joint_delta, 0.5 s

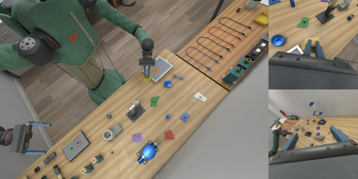R joints 80 137 -87 138 -29 24 -47, 389 -595 350, 87 36 -33, 28 -92 -27, 110. L joints 25 29 -35 126 -123 77 -13, 626 -4 106, 24 -69 -68, -94 -33 0, 14. Torso joints 631. Base. Camera 829 -409 911, -27 31 -91, 90 43 -12

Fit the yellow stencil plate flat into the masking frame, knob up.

R500500500499500500500500 L444509550516344487642486 B500500500
